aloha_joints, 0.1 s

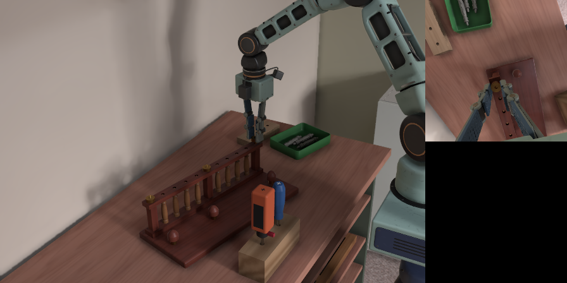R joints 34 38 24 92 -18 54 101, 542 -153 157, -1 0 -100, -97 24 1, 22. Torso joints 429. Base. Camera -139 1143 938, 47 -74 -48, -85 -52 -4
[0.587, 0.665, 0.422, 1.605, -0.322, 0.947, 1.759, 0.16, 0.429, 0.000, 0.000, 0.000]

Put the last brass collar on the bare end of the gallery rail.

[0.586, 0.667, 0.421, 1.606, -0.323, 0.945, 1.759, 0.09, 0.429, 0.000, 0.000, 0.000]
